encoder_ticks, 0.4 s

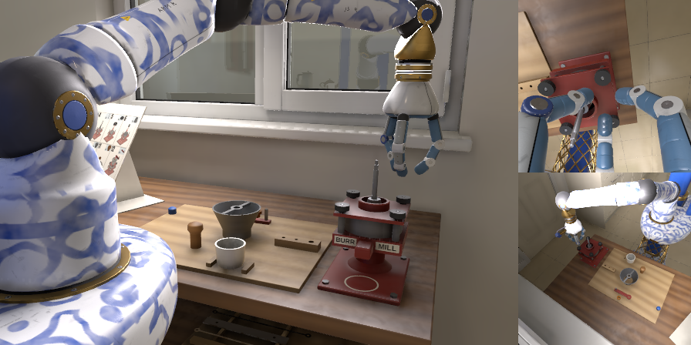R joints 2 61 -68 68 55 82 69, 541 -315 190, 0 -1 -100, -65 -76 0, 29, tips 0 -23 146, 20 11 146, -19 12 146. Torso joints 531. Camera -244 -387 352, 89 41 -23, 42 -91 0
2067,2744,1275,2823,2672,2986,2832,29,0,-23,146,20,11,146,-19,12,146,531

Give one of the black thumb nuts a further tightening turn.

2066,2659,1324,2895,2588,2950,2304,34,0,-26,146,22,12,146,-22,12,146,531
